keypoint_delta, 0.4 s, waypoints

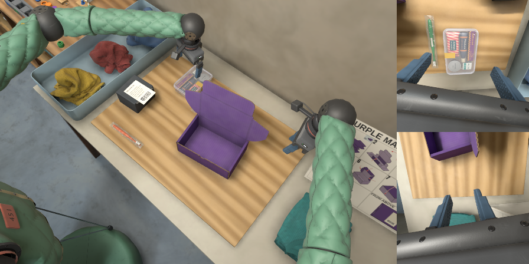R 278 846 416, -31 95 9, 53 10 84, 40. L -52 914 807, -10 99 8, -60 -12 79, 110. Base. Camera 1108, -1 88 48, 100 1 0

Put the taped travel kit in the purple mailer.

R500500500500500499500500499 L497539519491506477526495509 B500500500
